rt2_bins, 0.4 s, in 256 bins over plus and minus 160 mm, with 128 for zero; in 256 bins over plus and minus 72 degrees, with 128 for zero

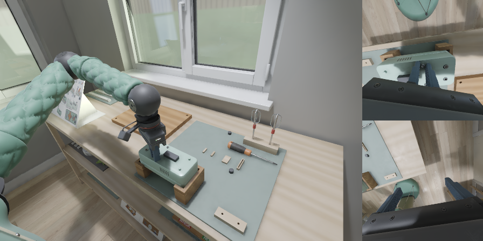R 564 -478 317, 0 0 -100, 0 -100 0, 110. L 507 45 137, -1 0 -100, 28 96 0, 16. Base. Camera 263 -335 553, 60 59 -54, 67 -74 -7

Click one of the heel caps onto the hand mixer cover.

0 128 128 128 128 128 128 0 151 125 152 128 127 141 205 128 128 128
